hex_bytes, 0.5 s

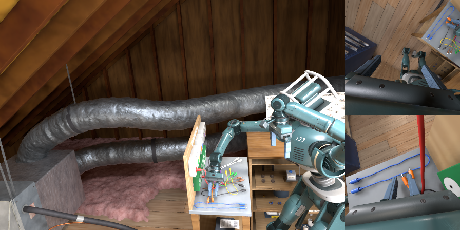R 125 991 1431, -21 81 -55, -93 0 36, 26. L 399 590 1133, 0 100 0, -14 0 99, 110. Base. Camera 1038, -4 32 95, 99 11 0

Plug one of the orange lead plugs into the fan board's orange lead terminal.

7C781A82C82A8007BFC2D800800800800800800000800800800
